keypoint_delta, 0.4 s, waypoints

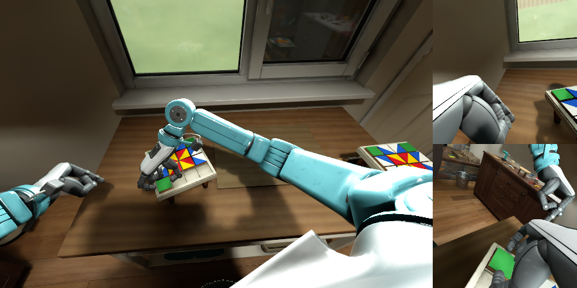R -152 448 251, 11 97 -20, -90 1 -45, 24, tips 17 19 107, 17 74 108, 7 44 65. L -312 400 237, 41 83 37, 62 4 -79, 0, tips 21 -44 80, 18 -47 124, 6 -43 74. Base. Head -28 47. Camera 1338, 0 73 68, 100 0 0

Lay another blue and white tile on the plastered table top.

R502485501504499502496499498t499499500i499502499m500500509 L500500500t501499500i500500500m500500500 B500500500 E499500
